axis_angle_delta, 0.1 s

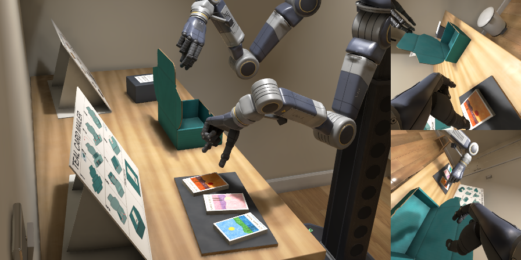R 537 -105 1086, 48 -8 -87, 15 99 -1, 47, tips 15 16 125, 24 77 126, 6 78 125, -10 40 66, -21 39 60. L 548 239 929, 45 11 -89, -16 99 4, 58, tips 16 5 125, 15 -94 127, 6 -44 74, -10 -40 66, -21 -39 59. Base. Camera 937 1324 1544, -27 -86 -43, -96 28 3

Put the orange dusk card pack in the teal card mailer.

right position: 0.0 0.1 0.0; gripper: 4.7; thumb: 0.0 -0.1 0.0; index: 0.0 0.1 0.0; middle: 0.0 0.0 0.0; ring: 0.0 0.0 -0.1; little: 0.0 0.0 0.0
left position: 1.1 2.3 -0.4; rotation: -0.53 -0.84 -0.12 3.3; gripper: 5.1; thumb: 0.0 -1.0 0.1; index: -0.1 0.2 0.0; middle: 0.0 0.0 -0.2; ring: 0.0 0.0 -0.2; little: 0.0 0.0 -0.1
base: 0.0 0.0 0.0
